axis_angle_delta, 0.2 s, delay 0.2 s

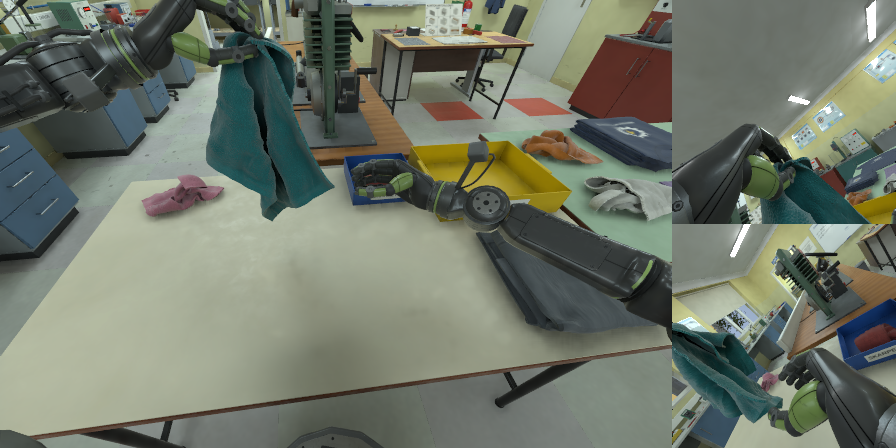R 531 24 233, -19 97 -13, 98 19 0, 41, tips 15 19 124, 21 74 125, 4 76 125, -13 76 122, -27 79 110. L 527 194 455, 51 -77 -38, -21 32 -93, 4, tips 19 -41 122, 21 -60 125, 4 -60 125, -13 -55 121, -28 -57 109. Base. Head 8 44. Camera 104 12 530, 71 10 -70, 14 -99 0

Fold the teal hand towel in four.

right position: -1.1 4.6 -0.1; rotation: -0.10 0.12 0.99 0.5; gripper: 3.2; thumb: 0.0 0.3 0.0; index: 0.0 -0.3 0.0; middle: 0.0 -0.4 0.0; ring: 0.0 -0.4 0.0; little: 0.0 -0.6 0.0
left position: 0.0 0.0 0.0; rotation: 0.35 -0.38 -0.85 0.1; gripper: 0.0; thumb: -0.2 -1.1 -0.4; index: -0.1 1.0 -0.4; middle: 0.0 0.4 -0.2; ring: 0.0 0.0 0.0
base: 0.0 0.0 0.0
head: 0.0 0.1
